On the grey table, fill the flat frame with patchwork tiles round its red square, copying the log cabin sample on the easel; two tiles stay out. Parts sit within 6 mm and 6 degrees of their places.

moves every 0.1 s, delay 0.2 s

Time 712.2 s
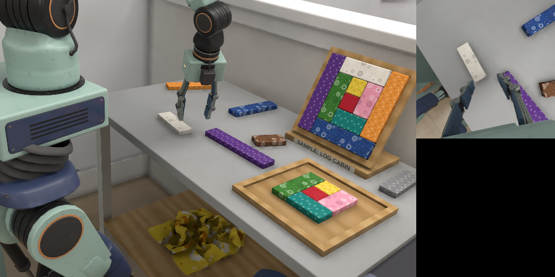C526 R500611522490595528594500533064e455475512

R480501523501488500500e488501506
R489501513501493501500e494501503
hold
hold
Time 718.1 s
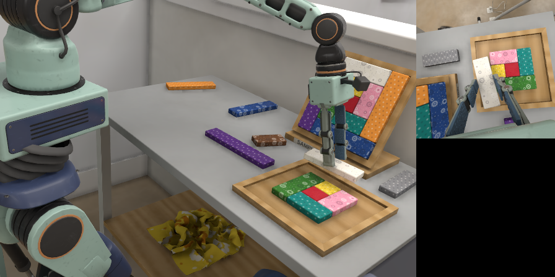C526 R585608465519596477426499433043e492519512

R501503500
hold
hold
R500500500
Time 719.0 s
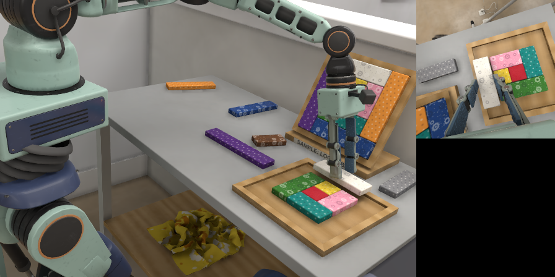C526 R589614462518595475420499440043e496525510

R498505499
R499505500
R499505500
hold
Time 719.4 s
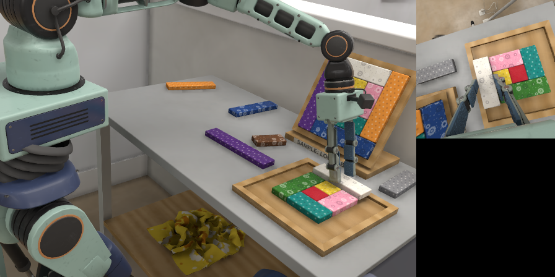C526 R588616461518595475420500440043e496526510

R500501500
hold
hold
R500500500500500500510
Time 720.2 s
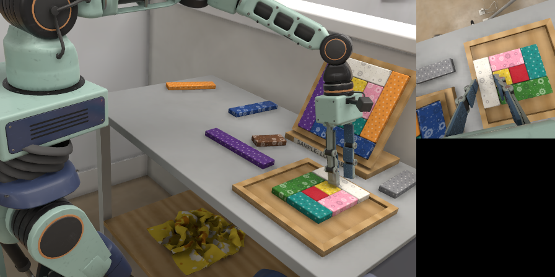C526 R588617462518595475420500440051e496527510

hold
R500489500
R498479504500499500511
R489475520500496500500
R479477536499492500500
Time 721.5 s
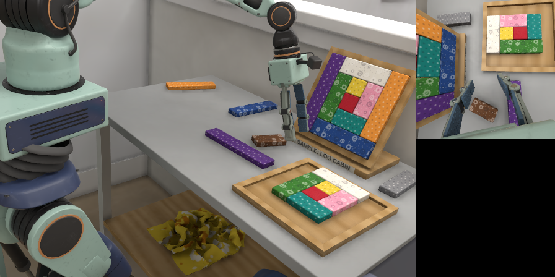C526 R566607500527595481441500419064e465514531

R468503557500488500500
R468503558500488500500
R469502556500487500500
R468502557500487500500e467505507
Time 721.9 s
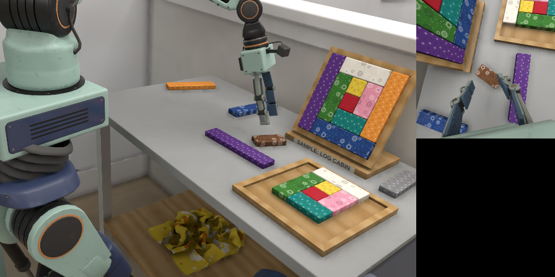C526 R551608524531594486457500410064e447512537

R468502557500488500500
R468503558500487500500
R469502557500487500500
R468502557500487500500
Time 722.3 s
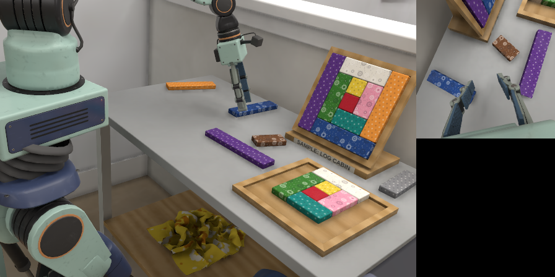C526 R537609549533594491475500403064e432514539

R468502558501487500500
R468502557501487500500
R468502557501487500500
R469502556500488500500
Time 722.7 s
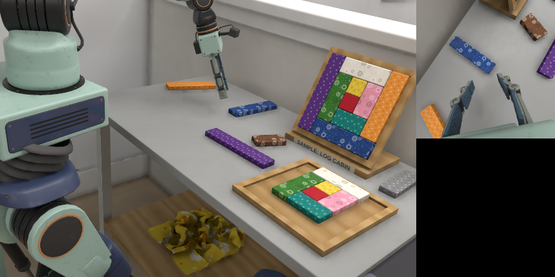C526 R523610573535594497494499400064e422517540

R469502557501488500500
R470502556501487499500
R474502547501489500500
R480501537501491500500
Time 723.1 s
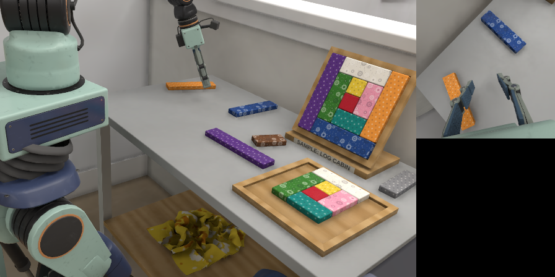C526 R508611598535594504513499401064e418522540

R484501531501493500500
R486501527501494500500
R491501517
hold
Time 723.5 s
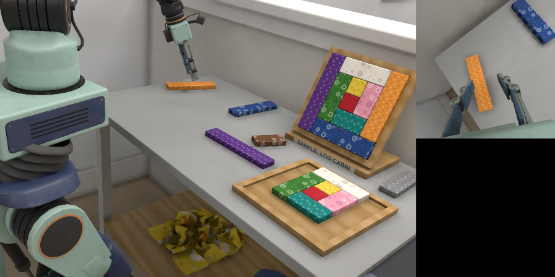C526 R498611615535593509526499404064e420527541

hold
R500500500501499500500
hold
R502502501
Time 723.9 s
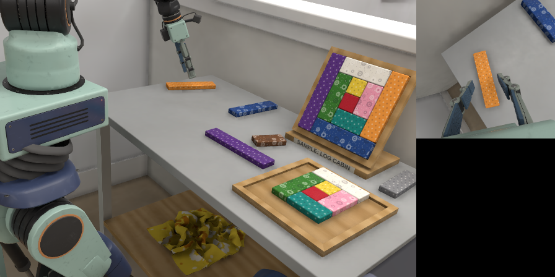C526 R496612619534593510529500404064e422529541

R505506502
R506511502
R506515502
R504516502500501500500
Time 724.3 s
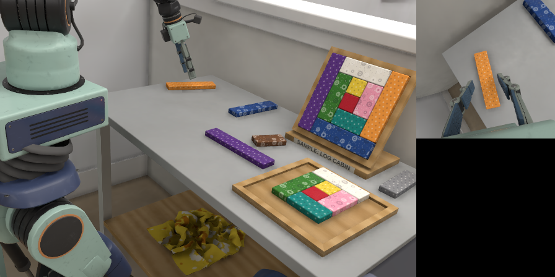C526 R496613620535593511530500405064e422530541

R502515501
R501509500
hold
hold
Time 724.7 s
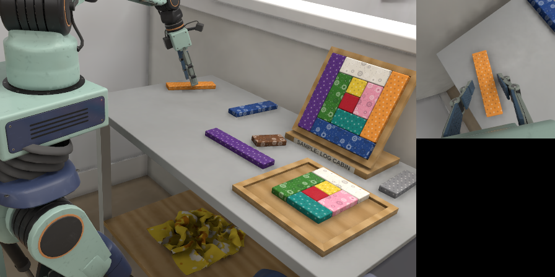C526 R498619621535593510529500404064e426535542

R500500500
R500500500500500500472
hold
hold
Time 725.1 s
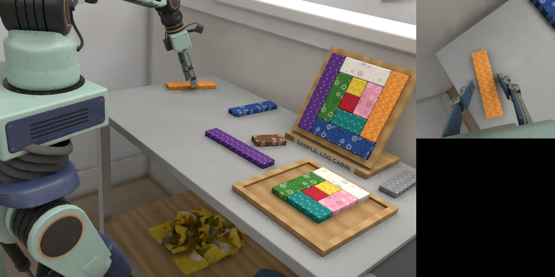C526 R498620620535593510529500404064e426535542

hold
hold
hold
R500501500500500500492
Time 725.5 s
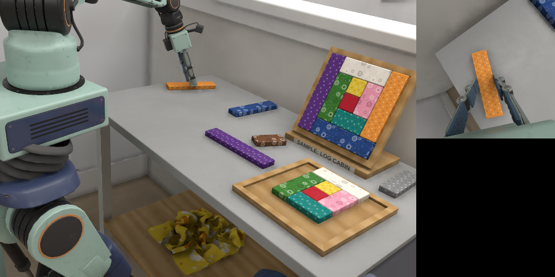C526 R498620620535593510529500404043e426535542

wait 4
R500490500
R501479498
R507466485500499500500
R514463470500498500500
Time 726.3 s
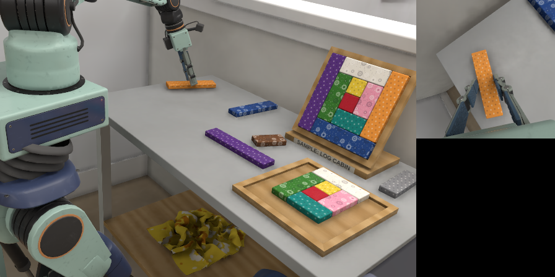C526 R498617620535593510529500404043e426534542

R520475455500498500500
R524491444499497500500
R527500439499497500500
R526500440499498500500
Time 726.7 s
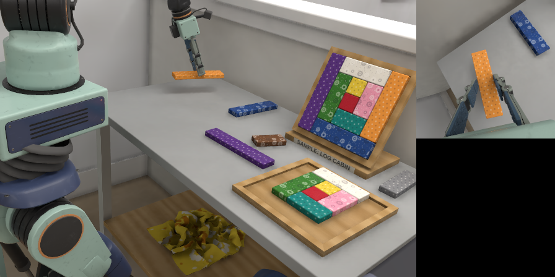C526 R505606606534593512532501405043e419520540

R526500439499498500500
R526500440499497500500
R527500440499497500500
R527500440500497500500e526476489
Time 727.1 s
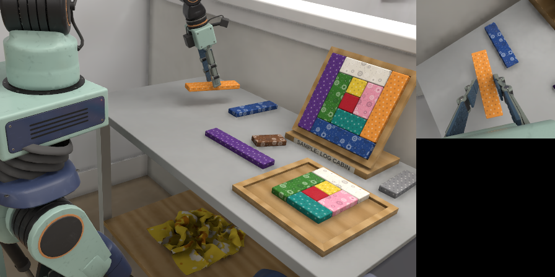C526 R517606579533593514536501407043e420506536

R527500440500497500500e530477487
R527500440499497500500
R527500441499497500500
R527500440499497500500
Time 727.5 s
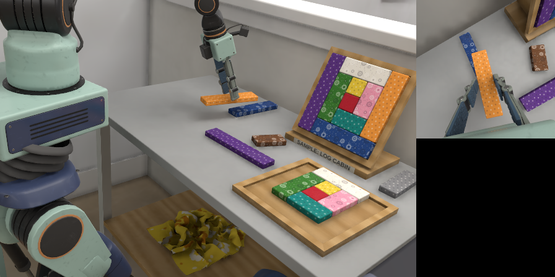C526 R530606553533593515541501409043e432494531

R526500439500497500500
R527500439500497500500e539490480
R527500440500497500500e538496481
R527500441499497500500e538499480
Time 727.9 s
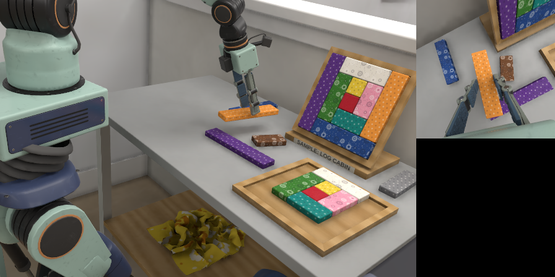C526 R542606527532593517545500411043e449486524

R526500440499497499500e538501479
R526500440500497499500e539504477
R527500439500497500500e540507475
R527500440500497500500e539509473
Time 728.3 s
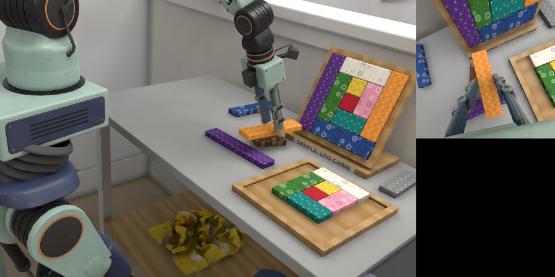C526 R554606502532593517549500413043e466485515

R527500439500497499500e538511471
R527500439500497499500
R527500439
R527500441500498499500
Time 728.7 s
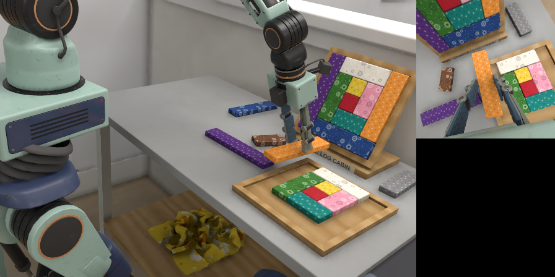C526 R566607476530593519553500415043e484489504

R526500439499497499500
R526500440499497499500
R526501442500497499500
R524504447500497499500
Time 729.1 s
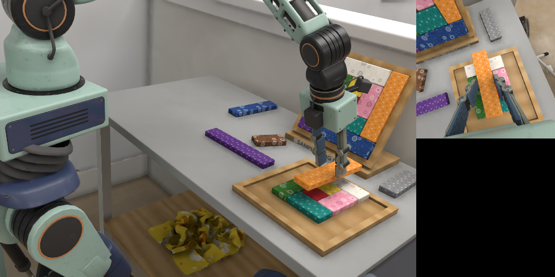C526 R578607450529593520557500418043e499495488

R516512464
R507517484e510518487
R502512496
hold
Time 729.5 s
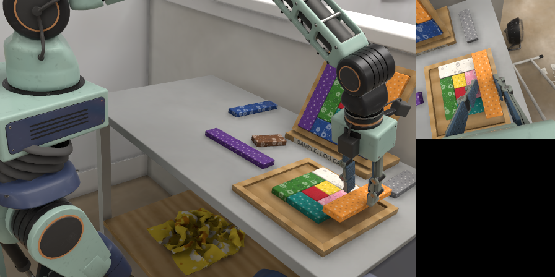C526 R587610431529593522560500420043e510504471

hold
R500500500
hold
R499502501500500501500
R499504502
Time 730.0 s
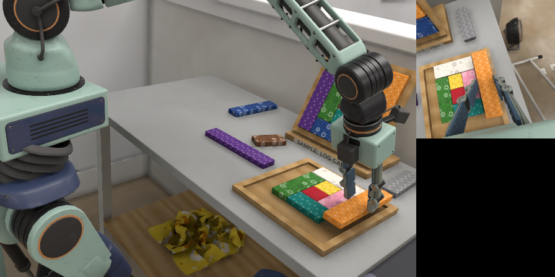C526 R588612430530593521559499420043e511507471

R499505503500499501500
R500506502
R500505500
R499505500
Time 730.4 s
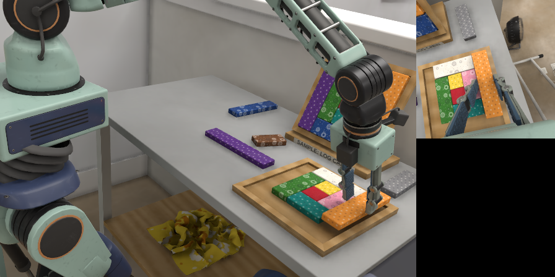C526 R587614431528594521560500420043e511508471

R499505502
R500505502
R501505502
hold
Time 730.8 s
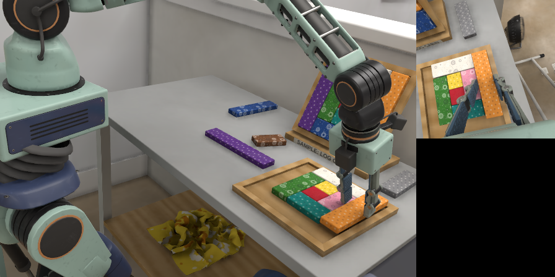C526 R587616432528594521560500420043e512509471

hold
hold
R500500500500500500510
hold
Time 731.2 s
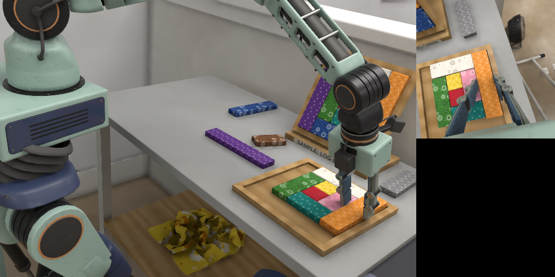C526 R587618432528594521560500420043e512510471

hold
hold
hold
hold
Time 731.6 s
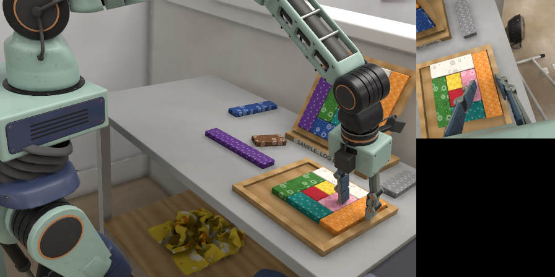C526 R587618432528594521560500420053e512510471

R500491500
R499482504500500500511
R496475518
R492475535
R488485550
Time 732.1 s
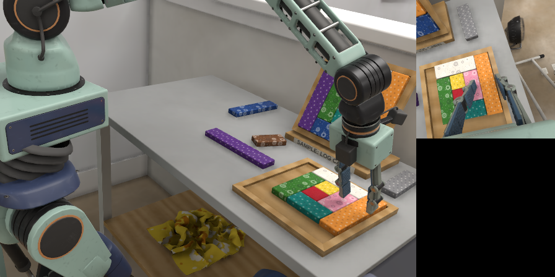C526 R587613433528594521560500420056e511507472

R486497557500501500500
R485503561e478490541
R485502561e477493539
R485502561500500501500
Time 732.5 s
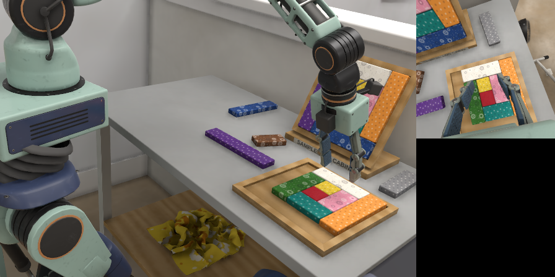C526 R581607455529593521559500419064e502498485

R485502560
R485503560
R485502560
R486502560500501500500
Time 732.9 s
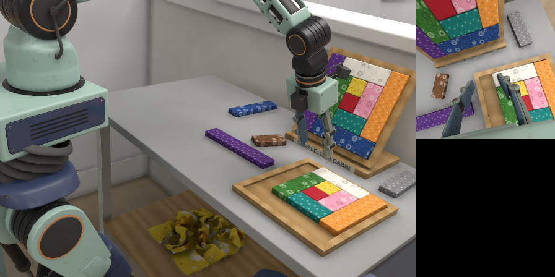C526 R574608481529593521559500419064e491495501

R485502560e473502529
R485503560e473505528
R485503561
R485502560
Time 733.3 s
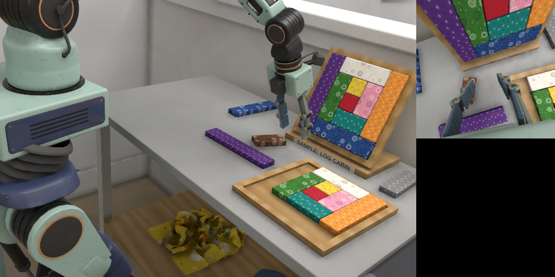C526 R567609507529593521558500419064e479494513

R485502561
R485503560500501501500
R485503560
R485502559
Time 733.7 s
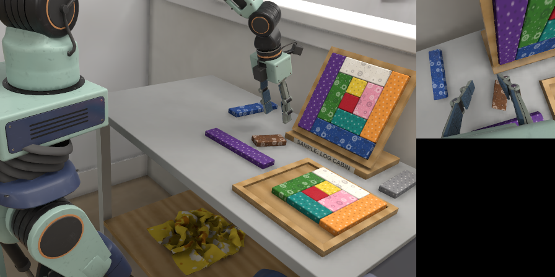C526 R560610533529594520558500419064e467496523

R486502558e478519518
R488502553
R489502546
R491501537
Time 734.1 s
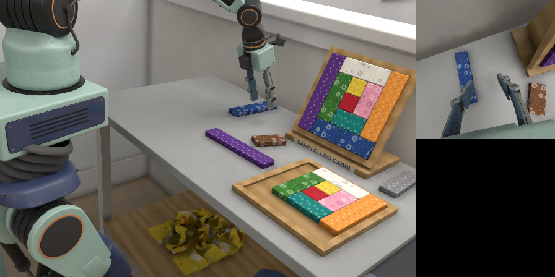C526 R553611559529594520557500418064e457504531

R493501529
R495501518500500500500
hold
hold
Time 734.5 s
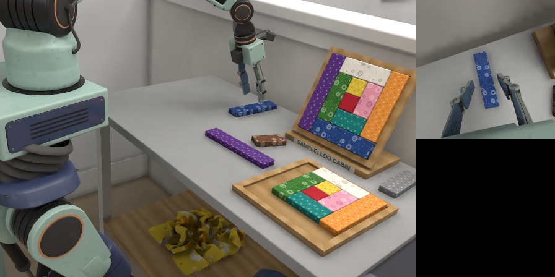C526 R549612574529594520557500418064e452510535

hold
hold
hold
R502505500500501500500
R504510500
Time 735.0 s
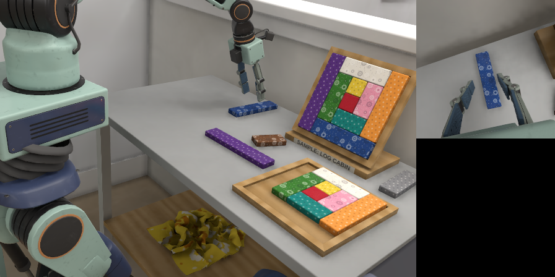C526 R549612574529594520557500418064e452511535

R505515500
R504516500
R502515500
R501512500
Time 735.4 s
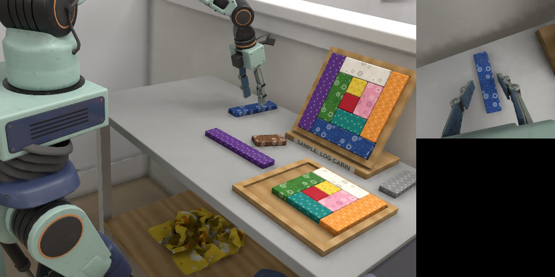C526 R551616574529594519557500417064e454514535

R500506500
hold
hold
R500500500500501500472
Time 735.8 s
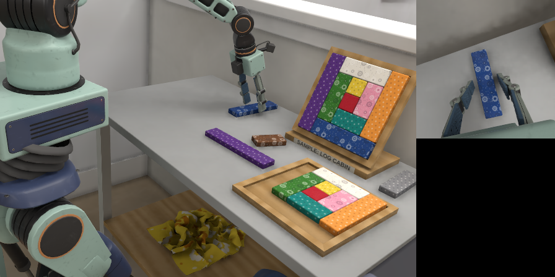C526 R551621574529594520557500418064e455517535

hold
hold
hold
hold
hold
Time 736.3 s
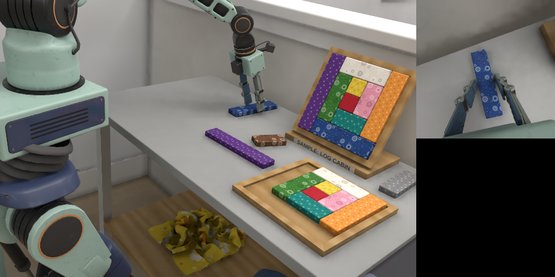C526 R551621574529594519556500417044e455517535

R500500500500500500492
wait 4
R500490500
R499478498
R494466485500504500500
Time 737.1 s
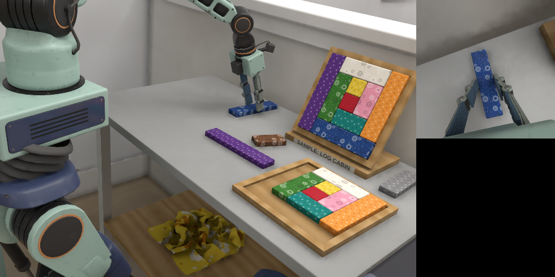C526 R551620574529594519556500417043e455517535

R488464469500509500500
R482476455500514500500
R480492445499518500500
R480500440499519501500e478484498
